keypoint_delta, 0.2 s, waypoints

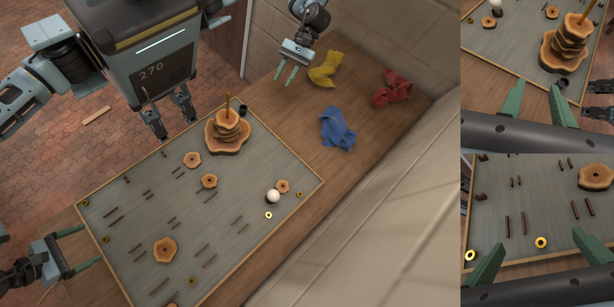R -394 710 19, 54 71 46, 65 -1 -76, 100. L 209 591 555, -40 70 -59, -83 0 56, 36. Base. Camera 794, 4 91 41, 100 -4 0

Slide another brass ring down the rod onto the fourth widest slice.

R502502502500500500499500499 L500500500 B500500500
